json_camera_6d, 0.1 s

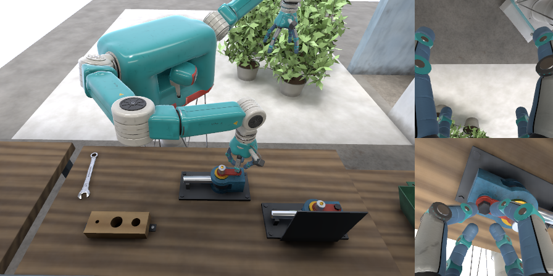R 108 86 753, -1 71 71, -93 -28 26, 24, tips 0 -19 123, 19 0 123, 0 19 123, -19 0 123. L 296 -377 923, -1 71 71, -72 49 -50, 126, tips 0 73 123, 73 0 123, 0 -73 123, -73 0 123. Base. Camera 727, 1 -71 -70
{"right": {"position": [0.108, 0.086, 0.753], "rotation": [-0.378, 0.649, -0.660, -0.926, -0.277, 0.258], "gripper": 0.024, "thumb": [0.000, -0.019, 0.123], "index": [0.019, 0.000, 0.123], "middle": [0.000, 0.019, 0.123], "ring": [-0.019, 0.000, 0.123]}, "left": {"position": [0.296, -0.377, 0.923], "rotation": [0.698, 0.512, -0.501, -0.716, 0.485, -0.502], "gripper": 0.126, "thumb": [0.000, 0.073, 0.123], "index": [0.073, 0.000, 0.123], "middle": [0.000, -0.073, 0.123], "ring": [-0.073, 0.000, 0.123]}, "base": [0.000, 0.000, 0.000]}

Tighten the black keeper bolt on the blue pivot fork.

{"right": {"position": [0.108, 0.086, 0.754], "rotation": [-0.279, 0.677, -0.681, -0.960, -0.202, 0.193], "gripper": 0.025, "thumb": [0.000, -0.019, 0.123], "index": [0.019, 0.000, 0.123], "middle": [0.000, 0.019, 0.123], "ring": [-0.019, 0.000, 0.123]}, "left": {"position": [0.296, -0.377, 0.923], "rotation": [0.698, 0.511, -0.501, -0.716, 0.485, -0.502], "gripper": 0.126, "thumb": [0.000, 0.073, 0.123], "index": [0.073, 0.000, 0.123], "middle": [0.000, -0.073, 0.123], "ring": [-0.073, 0.000, 0.123]}, "base": [0.000, 0.000, 0.000]}
